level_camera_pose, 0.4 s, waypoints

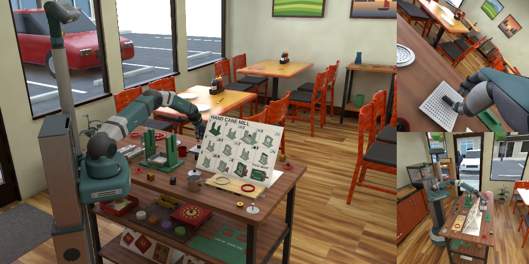R -6 796 1947, 0 100 0, 52 0 85, 24, tips 15 27 125, 23 66 125, 7 66 125. Base. Camera 878, -1 36 93, 100 2 0
R498699737500600500552500585024t500500500i500500500m500500500 B500500500

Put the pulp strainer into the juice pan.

R498711739500600500552500585024
